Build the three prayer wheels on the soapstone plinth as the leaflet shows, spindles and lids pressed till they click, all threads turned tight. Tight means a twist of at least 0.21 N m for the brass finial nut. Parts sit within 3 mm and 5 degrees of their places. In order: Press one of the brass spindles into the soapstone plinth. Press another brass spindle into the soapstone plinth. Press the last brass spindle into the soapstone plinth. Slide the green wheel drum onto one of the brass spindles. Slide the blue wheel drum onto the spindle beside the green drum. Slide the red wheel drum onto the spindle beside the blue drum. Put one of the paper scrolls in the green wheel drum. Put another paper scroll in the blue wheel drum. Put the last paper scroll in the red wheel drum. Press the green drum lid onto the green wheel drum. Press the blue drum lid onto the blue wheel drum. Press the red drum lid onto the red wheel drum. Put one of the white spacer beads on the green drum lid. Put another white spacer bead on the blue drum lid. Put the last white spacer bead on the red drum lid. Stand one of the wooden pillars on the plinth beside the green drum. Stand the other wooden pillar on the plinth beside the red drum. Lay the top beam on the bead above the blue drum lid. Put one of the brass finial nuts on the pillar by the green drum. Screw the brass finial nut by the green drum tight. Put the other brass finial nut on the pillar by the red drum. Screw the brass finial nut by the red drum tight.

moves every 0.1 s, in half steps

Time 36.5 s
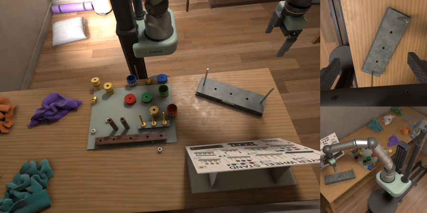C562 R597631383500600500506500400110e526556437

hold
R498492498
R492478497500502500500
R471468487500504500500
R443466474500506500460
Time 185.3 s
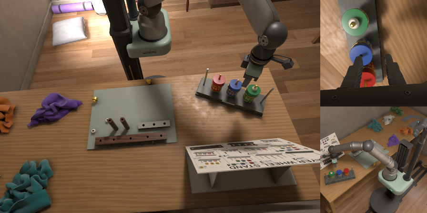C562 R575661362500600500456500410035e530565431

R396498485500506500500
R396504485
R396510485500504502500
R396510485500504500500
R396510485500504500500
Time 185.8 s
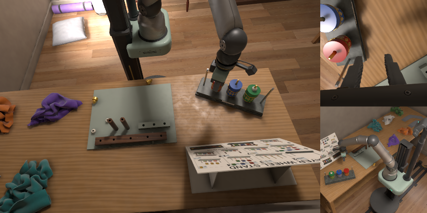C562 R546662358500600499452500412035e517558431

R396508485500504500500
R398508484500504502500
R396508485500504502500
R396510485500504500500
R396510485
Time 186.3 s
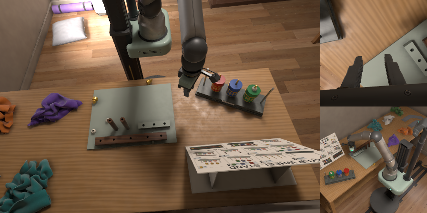C562 R517664354500600500449500414035e507555429

R396510485500504500500
R396510485
R396510487500504502500
R396508485500504502500
R396508485500504500500e477508472
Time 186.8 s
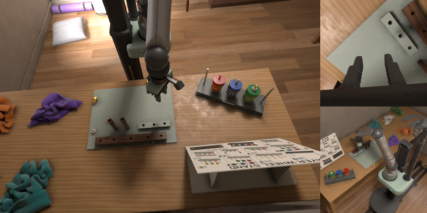C562 R489667351500600500446500416035e498555423

R396510485500504500500
R398510484
R396510485500504500500
R394510485500504500500
R396512485500504502500
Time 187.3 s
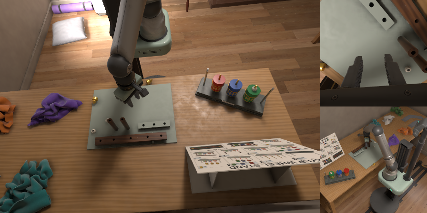C562 R460670347501600500443500418035e489558414

R398516484500506502500
R400524484500506500500
R402534486498506500500
R410548487498506500500
R422564488
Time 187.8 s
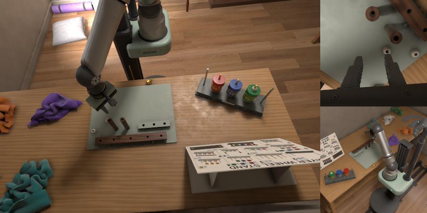C562 R433678344500600500439500421035e477566402

R439578490500502500500
R459586494500504500500
R478580496
R492558499
R498532500
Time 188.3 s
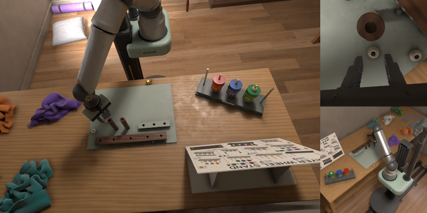C562 R422698343501600500437501422035e468579391

R500514500
hold
hold
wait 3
R502500502
hold
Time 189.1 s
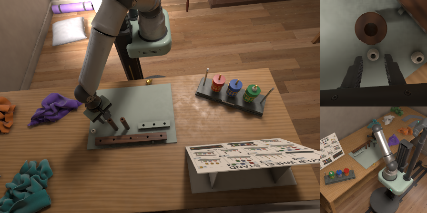C562 R423700343500600500437500422035e467579391

hold
hold
R502506500
R502514500
R502520498
R502522500
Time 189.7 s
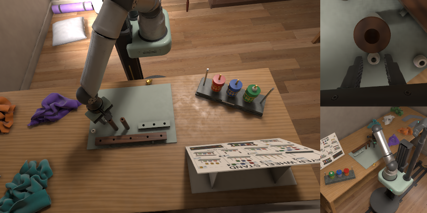C562 R423703343500600500437500422035e467581390

R500520500
R500516500
hold
R500502500
R500500500500502500474
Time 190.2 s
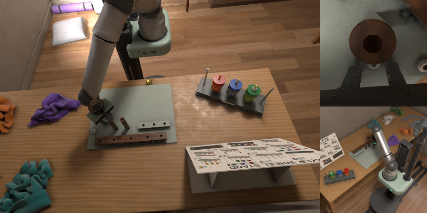C562 R423706343500600500437500422034e466583388

hold
hold
hold
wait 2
R500486500e510494503
R504466502500498500500
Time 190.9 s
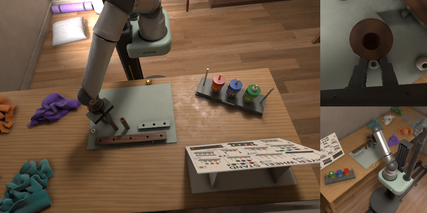C562 R423704343500600500437500423020e467582389

R522444504
R543428510500498500500
R566428515
R582438520500498500500
R593450521502496500500
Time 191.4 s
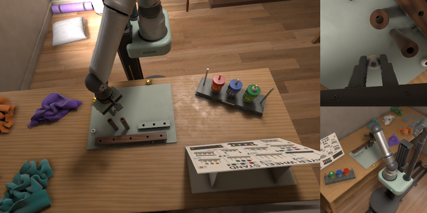C562 R440686346500600499438499421020e478569399

R597456520502496500500
R601462520502494500500
R601466522500492500500
R601470524500492500500
R603472524500494500500
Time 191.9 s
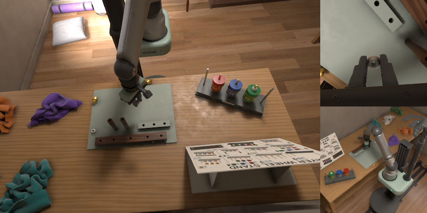C562 R467677351500600499443499418020e491559414

R605474521502494500500
R605476521502494500500
R605478523500494498500
R605478523500496498500e533488543
R605478523500496500500
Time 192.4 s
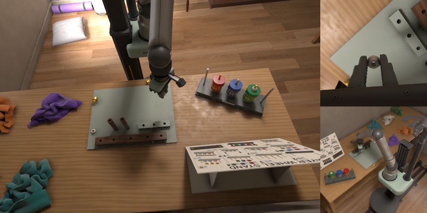C562 R496670357500600500447500415020e500554426

R607478521500496500500
R605478521502496500500
R605480521502494500500
R605480523500494500500
R605482523500494498500
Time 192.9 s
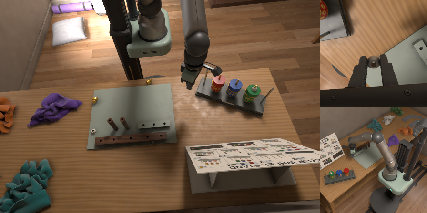C562 R525664363500600500451500413020e508553434

R605484523500494498500
R605486521500494500500
R605486523500492500500
R607490523500492500500
R605494523
